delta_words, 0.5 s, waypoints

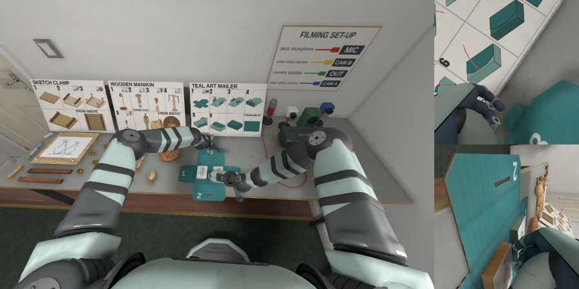R 2 656 337, 1 77 64, -100 -1 4, 48, tips 7 -2 104, 10 81 105, 5 36 62, -8 34 54. L -37 647 512, 2 100 9, -19 9 -98, 30, tips 13 -10 91, 13 -68 91, 5 -36 63, -8 -34 56. Base. Camera 665, 0 78 63, 100 0 0

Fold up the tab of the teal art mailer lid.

R right 2 down 7 away 2 tipright 1 close 1t505500501i503499501m500500500r500500500 L right 1 down 13 away 10 tipnear 5 tipleft 1t500500500i499501500m500500500r500500500
